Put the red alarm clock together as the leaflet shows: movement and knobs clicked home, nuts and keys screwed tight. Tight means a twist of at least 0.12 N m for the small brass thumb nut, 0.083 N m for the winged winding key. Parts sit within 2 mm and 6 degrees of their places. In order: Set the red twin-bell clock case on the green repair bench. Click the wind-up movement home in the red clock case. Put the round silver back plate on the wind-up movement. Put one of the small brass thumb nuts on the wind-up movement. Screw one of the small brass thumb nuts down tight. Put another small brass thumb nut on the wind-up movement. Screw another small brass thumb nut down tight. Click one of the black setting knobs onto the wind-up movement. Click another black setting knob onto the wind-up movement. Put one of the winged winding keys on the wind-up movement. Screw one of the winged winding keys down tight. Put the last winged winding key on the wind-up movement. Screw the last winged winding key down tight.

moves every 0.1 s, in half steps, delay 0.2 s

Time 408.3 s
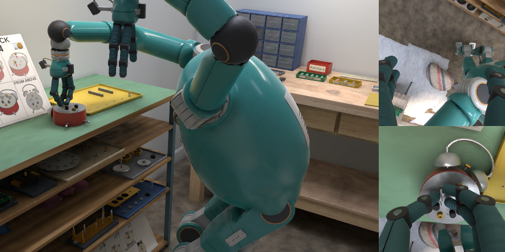C521 R402620610500600500534500594007t500487645i512511646m488512646e448570668 L469556498499600500511500599126t500575645i512426647m488426647e527535466

hold
hold
Ri500501500
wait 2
R500486500t500499500i500501500m500502500
R502474498500492500500
R502474498500456500500m500501500
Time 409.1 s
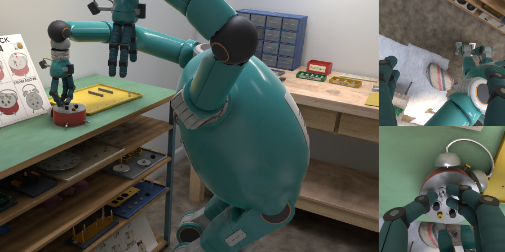C521 R402620610500600500534500594012t500485645i512514646m488514646e448569668 L469556498499600500511500599126t500575645i512426647m488426647e527535466

R502482500500414500500e500494498
R502492502500394498500e500500500
R504498503502392500500e500504502
R502500502500390500500
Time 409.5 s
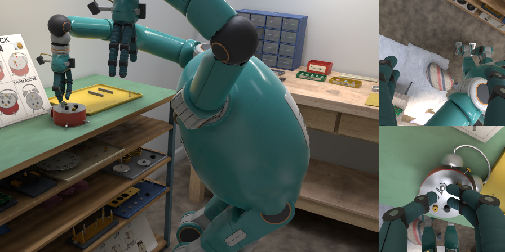C521 R402615610500600500482500598013t500484645i512515646m488515646e448568667 L470556498499600500511500599126t500575645i512426647m488426647e527535466

R501500504500390500500
R499500504500390500500e500504502
R497500504502390500500
R496500503500390500500
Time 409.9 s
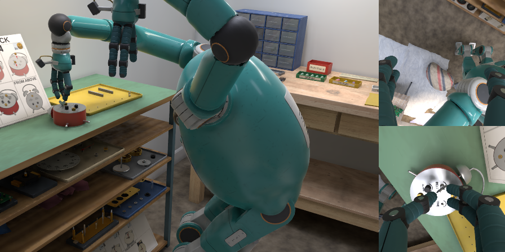C521 R402615610500600500416500554013t500484645i512515646m488515646e448570668 L469556498499600500511500599126t500575645i512426647m488426647e527535466

R496500503500390500500
R496500503500390500500e496502497
R494500501502390500500
R494500499502390500500
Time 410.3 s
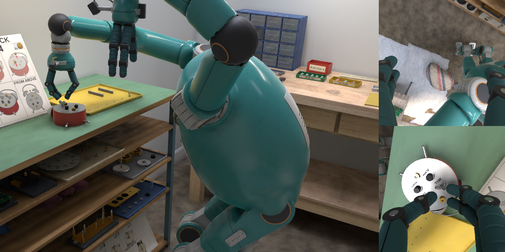C521 R401615611500600500403500475013t500484645i512515646m488515646e448571668 L469556498499600500511500599126t500575645i512426647m488426647e527535466

R494502497500390498500
R493500495500390498500e497498492
R493500493500390500500
R495498491500390500500
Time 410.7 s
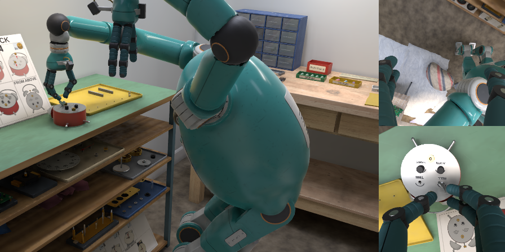C521 R400615611500600500452500412013t500484645i512515646m488515646e447572666 L469556498499600500511500599126t500575645i512426647m488426647e527535466

R497500492500390500500
R499502490500390500500e497502492
R501500490500396500500e501498496
R501498494500436500500
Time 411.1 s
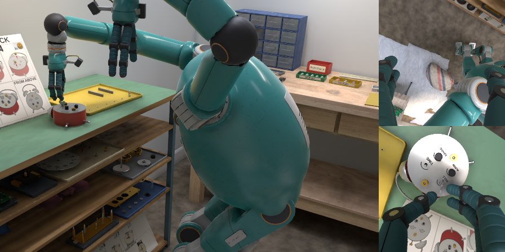C521 R399615609500600500531500405014t500484645i512515646m488515646e446573664 L469556498499600500511500599126t500575645i512426647m488426647e527535466

R500500498500476500500
hold
hold
R500500500i500490498
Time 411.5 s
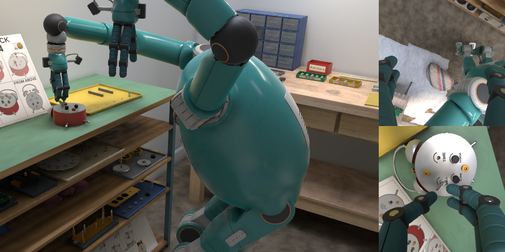C521 R399615608500600500558500418014t500484645i512515646m488515646e446572664 L469556498499600500511500599126t500575645i512426647m488426647e527535466

Ri500477489
hold
Ri500484489
Ri500491491
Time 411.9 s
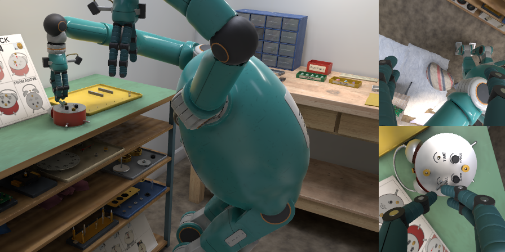C521 R399615608500600500557500418004t500484645i512495637m488515646e446572664 L469556498499600500511500599126t500575645i512426647m488426647e527535466

Ri500494491
Ri500494491
Ri500495492
Ri500497495
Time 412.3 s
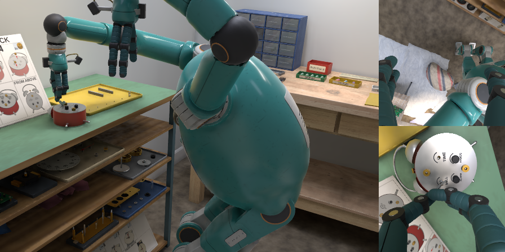C521 R399615608500600500557500418001t500483645i512489629m488515646e446572664 L469556498499600500511500599126t500575645i512426647m488426647e527535466

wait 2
R513504510
R524510517502500502500
R518516514
R505520505
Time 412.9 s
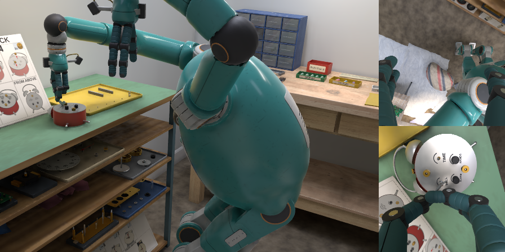C521 R402616610500600500557501418001t500484645i512487626m488515646e447573667 L469556498499600500511500599126t500575645i512426647m488426647e527535466

R500516500
R500510500
hold
hold
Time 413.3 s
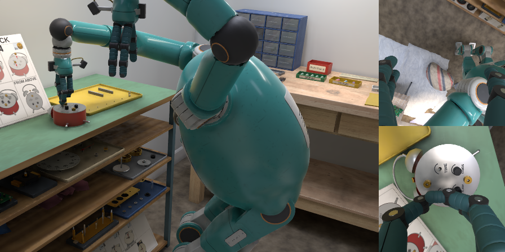C521 R403619610499600501557501418001t500484645i512487626m488515646e447575668 L469556498499600500511500599126t500575645i512426647m488426647e527535466

hold
Rt500509500m500493500
Rt500516493m500488495
Rt500516493
Rt500517491i500497498m500489495
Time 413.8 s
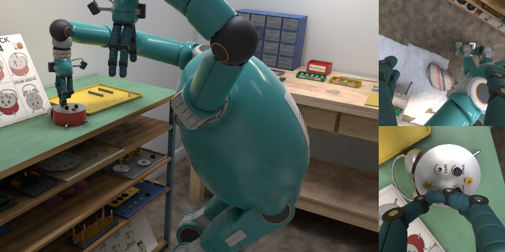C521 R403619610499600501557501418000t500486646i512488626m488512646e447575668 L469556498499600500511500599126t500575645i512426647m488426647e527535466

Rt500514493m500489494
Rt500514493m500489494
Rt500513493m500489494
hold
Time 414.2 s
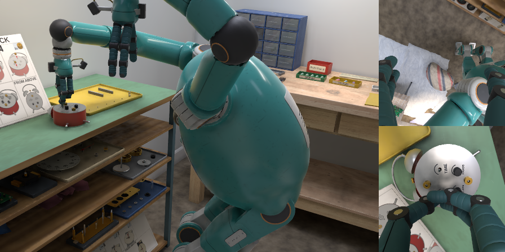C521 R403619610499600501557501418000t500495642i512490626m488503642e447575668 L469556498499600500511500599126t500575645i512426647m488426647e527535466

hold
Rm500489494
Rt500514493
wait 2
R500506500500510500500
R500508500500526500500m500488493
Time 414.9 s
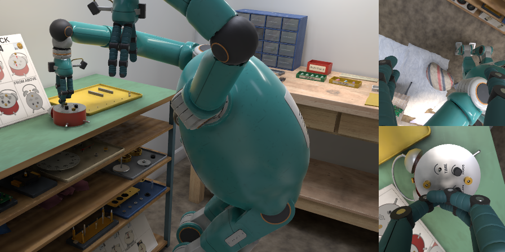C521 R403619611499600501557501418000t500497642i512489627m488504642e447575669 L469556498499600500511500599126t500575645i512426647m488426647e527535466

R500510498498560500500
R501510496498590500500
R501510494500606500500e500496498
R501510494500610498500e499492494
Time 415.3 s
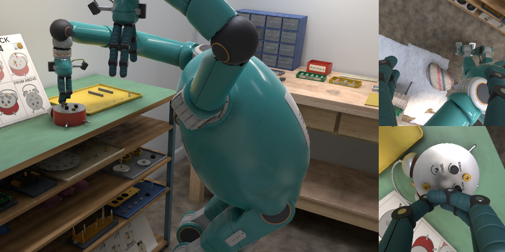C521 R403619610499600500520500402000t500497642i512489627m488504642e447575669 L470556498499600500511500599126t500575645i512426647m488426647e527535466

R499510494498610498500
R497510494498608500500
R497510494500608500500
R497510496500608500500
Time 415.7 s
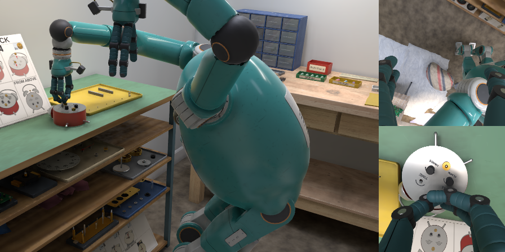C521 R403619609500600500452500412000t500497642i512489627m488504642e447574668 L470556498499600500511500599126t500575645i512426647m488426647e527535466

R495510495498608500500e499496496
R494510497498610500500e499494496
R494510497498610500500e499496496
R494510499498608500500
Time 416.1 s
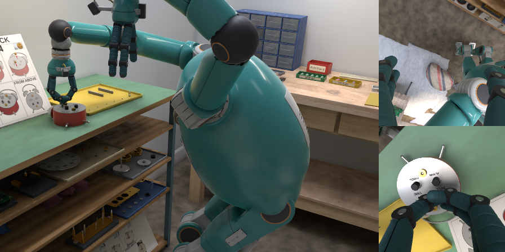C521 R402619608499600500402499483000t500497642i512489627m488504642e447573667 L470556498499600500511500599126t500575645i512426647m488426647e527535466

R494510499498608500500
R494510501500610500500
R494510501500610500500e502498502
R496510503500610500500e502496502
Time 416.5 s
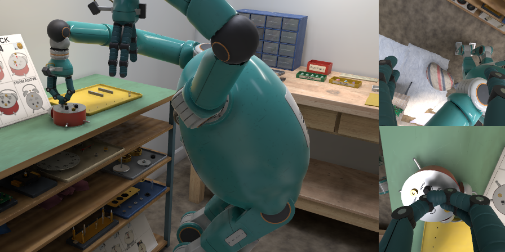C521 R401619608500600500419499558000t500497642i512489627m488504642e447573666 L470556498499600500511500599126t500575645i512426647m488426647e527534465

R496510503498608500500e501500504
R495508505498610500500e501498504
R497506506500608500500e501496504
R499502504500600500500
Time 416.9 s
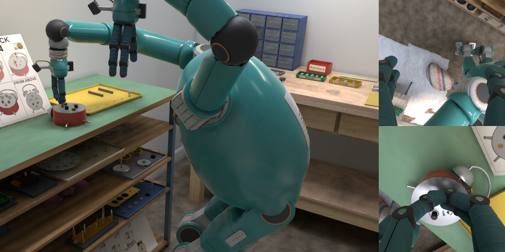C521 R400619609500600500486500599000t500497642i512489627m488504642e447571666 L470556498499600500511500599126t500575645i512426647m488426647e527535466

R499502504500564502500
R500502502500526502500
hold
hold
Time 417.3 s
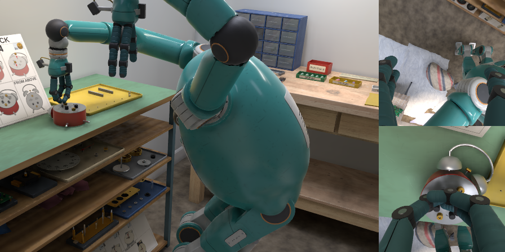C521 R400619610499600500534500594000t500497642i512489627m488504642e447571667 L470556498499600500511500599126t500575645i512426647m488426647e527535466

Rt500491504m500508502
Rt500492501m500511504
hold
Rt500493500m500512504
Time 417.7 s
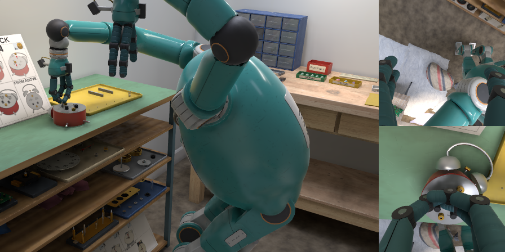C521 R400619610499600500534500594000t500493643i512488626m488508643e447571667 L470556498499600500511500599126t500575645i512426647m488426647e527535466

Rt500496499m500505502
Rt500499499m500501501
Rt500501499m500497500
Rt500501501
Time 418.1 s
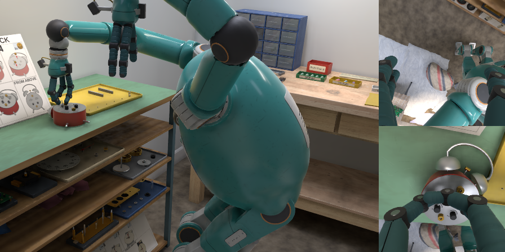C521 R400620610499600500534500594000t500488642i512485624m488518647e447571667 L469556498499600500511500599126t500575645i512426647m488426647e527535466

Rt500500501
Rt500499501
hold
Rt500501500
R500498500t500501500
R500488500t500500501
R500478498500492500500t500499501
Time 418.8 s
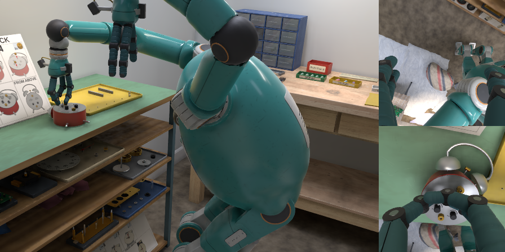C521 R400619610499600500534500594000t500486644i512486624m488515647e447571667 L469556498499600500511500599126t500575645i512426647m488426647e527535466

R501480496500452498500t500499501
R501490496500410498500
R501498496500390498500e499504496
R501500496500388500500
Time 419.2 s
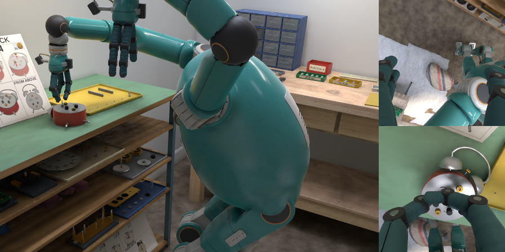C521 R400616609500600500490500600000t500484646i512486625m488515647e447570666 L469556498499600500511500599126t500575645i512426647m488426647e527535466

R503500494500388500500
R504500497500388500500e496502497
R504500497500388500500
R504500497500388500500
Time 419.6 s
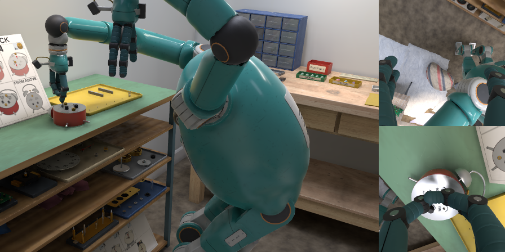C521 R401616608500600500426500567000t500484646i512486625m488515647e447571665 L469556498499600500511500599126t500575645i512426647m488426647e527535466

R504502499500388500500
R506500501500386500500e498500500
R506500501500388500500
R506500501500388500500
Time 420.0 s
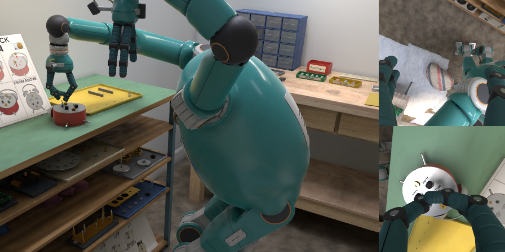C521 R402616608500600500402500480000t500484646i512486625m488515647e447572666 L469556498499600500511500599126t500575645i512426647m488426647e527535466

R503502504500388500500
R503500504500388500500e501502506
R503500504502388500500
R503498504502388500500
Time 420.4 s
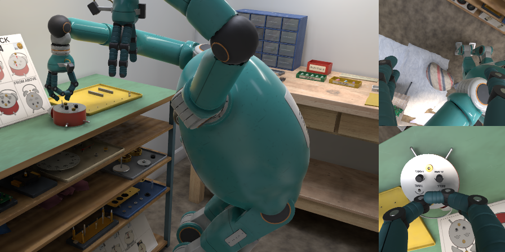C521 R403616609500600500441500420000t500484646i512486625m488515647e447573667 L469556498499600500511500599126t500575645i512426647m488426647e527535466

R501498504500386498500
R499502506500388498500e503500506
R497502506500388500500
R497498506500386500500
